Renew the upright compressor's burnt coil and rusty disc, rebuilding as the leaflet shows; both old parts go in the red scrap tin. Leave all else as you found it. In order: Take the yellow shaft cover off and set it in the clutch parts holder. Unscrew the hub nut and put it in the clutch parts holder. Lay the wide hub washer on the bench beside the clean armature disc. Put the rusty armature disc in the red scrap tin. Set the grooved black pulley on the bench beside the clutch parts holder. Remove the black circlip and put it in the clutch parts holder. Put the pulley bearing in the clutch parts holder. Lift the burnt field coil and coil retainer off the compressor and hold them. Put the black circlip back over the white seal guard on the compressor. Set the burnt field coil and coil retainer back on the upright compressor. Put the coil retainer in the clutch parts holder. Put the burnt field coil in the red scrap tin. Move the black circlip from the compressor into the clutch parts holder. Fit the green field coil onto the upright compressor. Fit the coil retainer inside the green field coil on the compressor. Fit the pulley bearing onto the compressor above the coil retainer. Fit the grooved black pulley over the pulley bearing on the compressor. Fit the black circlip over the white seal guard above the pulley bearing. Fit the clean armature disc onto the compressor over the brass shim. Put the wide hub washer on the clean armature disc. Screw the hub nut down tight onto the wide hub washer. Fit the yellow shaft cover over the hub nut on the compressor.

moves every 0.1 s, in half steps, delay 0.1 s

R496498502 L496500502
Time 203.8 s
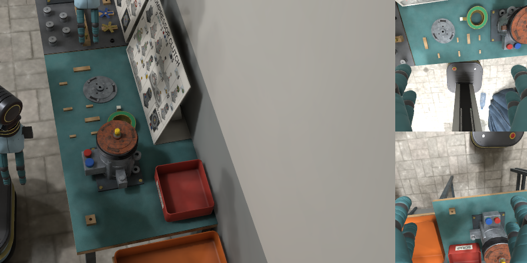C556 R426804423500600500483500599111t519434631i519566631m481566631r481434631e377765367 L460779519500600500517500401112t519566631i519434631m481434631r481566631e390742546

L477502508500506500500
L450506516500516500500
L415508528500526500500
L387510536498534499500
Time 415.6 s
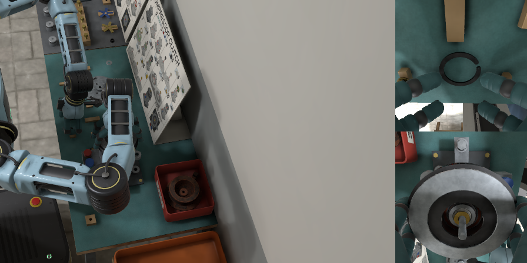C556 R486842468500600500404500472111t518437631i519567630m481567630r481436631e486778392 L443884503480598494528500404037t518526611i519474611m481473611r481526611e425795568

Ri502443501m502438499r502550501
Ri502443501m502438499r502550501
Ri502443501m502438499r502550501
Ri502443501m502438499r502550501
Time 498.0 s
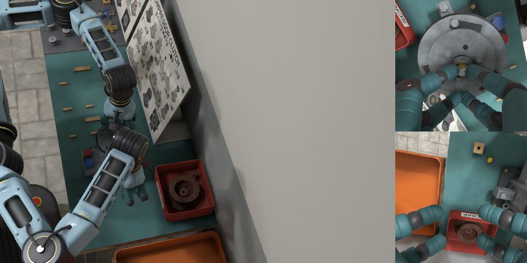C556 R497826417500600500456500590032t519476609i519524609m481524610r481476609e459783352 L487835472500600500401500515007t519513630i519489630m481495630r481505630e443784536

hold
Lt500491496i500516493m500515492r500485492
R494504505 L497500500500502500500t500501500i500499500m500499500r500499500
R475530522 Lt500502500i500498500m500498500r500502500
R454560541 L497500500500500500500t500504500i500496500m500496500r500504500
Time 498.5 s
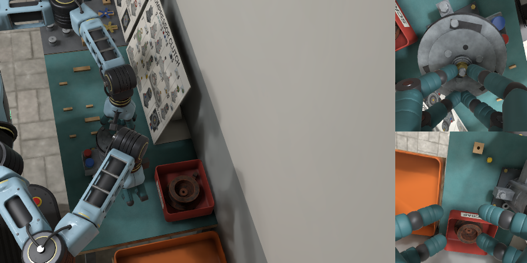C556 R496826418500600500456500590032t519476609i519524609m481524610r481476609e459783352 L487835472500600500401500515010t519514630i519488631m481493631r481506631e443784536

R439584555 Lt500510500i500490500m500486500r500515500
R433590561 L494496505t500525500i500475499m500474500r500527500
R434592559 L483484520t500520501i500477500m500474501r500527501
R441594554e535502530 L471470541t500512500i500484500r500519500
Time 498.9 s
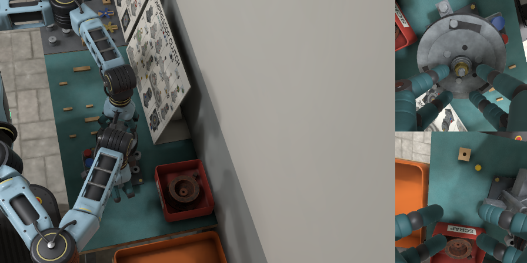C556 R485843428500600499456501590032t519476609i519524609m481524610r481476609e463785355 L486834473500600500401500515049t519534631i519469631m481473631r481527631e443784537

R453596543e535508530 L453466567
R465600529 L441470585
R480604515 L433474597
R490606508 L430478600
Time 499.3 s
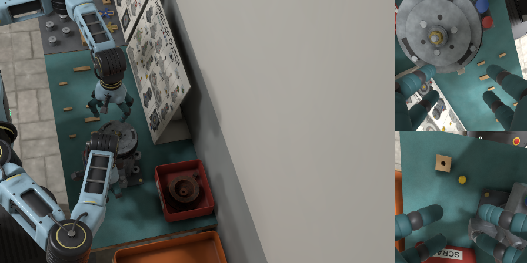C556 R479858433499600499456500590032t519476609i519524609m481524610r481476609e468786360 L478830484501600500401501515058t519537631i519463631m481464632r481536631e439782547

R496600502 L428480603
R497592500 L428480603
R498578499e516520519 L428480603
R496562499 L428480603
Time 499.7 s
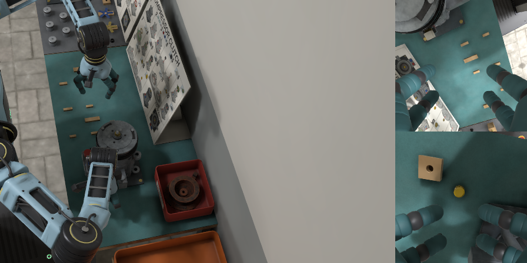C556 R479876434499600500456500590032t519476609i519524609m481524610r481476609e471791363 L466826501501600499401502515058t519537631i519463631m481464632r481537631e428781564

R497536500 L428480603
R497516500 L431482598
L450488568
L473494535
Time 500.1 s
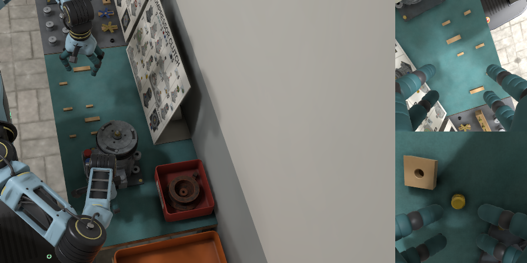C556 R478882434499600500456500590032t519476609i519524609m481524610r481476609e473793365 L454823519501600499401501515058t519537631i519463631m481464632r481537631e411782578

hold
hold
hold
hold
